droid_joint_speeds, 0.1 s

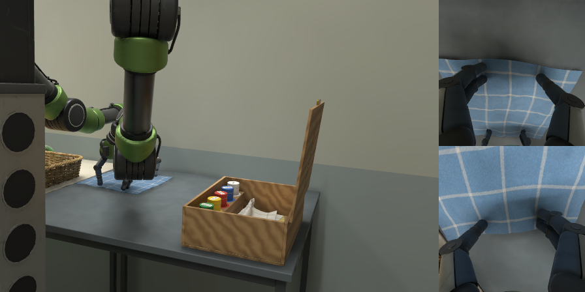R joints -35 24 84 31 -82 127, 536 150 817, 0 -1 -100, 1 -100 1, 83, tips 0 -51 145, 12 49 147, -12 49 146. L joints 0 42 53 39 -92 93, 737 153 817, 1 2 -100, 1 -100 -2, 83, tips 0 51 146, 12 -50 147, -12 -50 146. Torso joints 573. Base. Camera -559 -640 1200, 92 35 -18, 36 -93 5

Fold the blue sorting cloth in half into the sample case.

[0.00, 0.00, 0.00, 0.00, 0.00, 0.00, 0.48, 0.000, 0.000, 0.000, 0.000, 0.000, 0.000, 0.000, -0.011, 0.000, 0.00, 0.00, 0.00, 0.00, 0.00, 0.00, 0.47, 0.000, 0.000, 0.000, 0.000, 0.000, 0.000, 0.000, 0.000, 0.000, 0.000, 0.000, 0.000, 0.00]
